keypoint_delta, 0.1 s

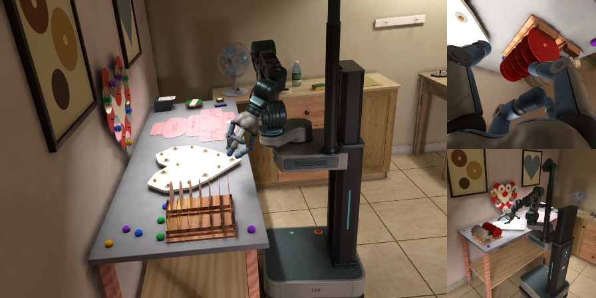R -23 601 1308, -56 79 -27, -4 -35 -94, 131, tips 0 -75 158, 29 0 158, 0 75 158, 23 0 98. Base. Camera 793, -4 41 91, 100 9 0

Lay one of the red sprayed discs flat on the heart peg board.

R512504491493497493495495503t500500500i500500501m500500500r500500500 B500500500
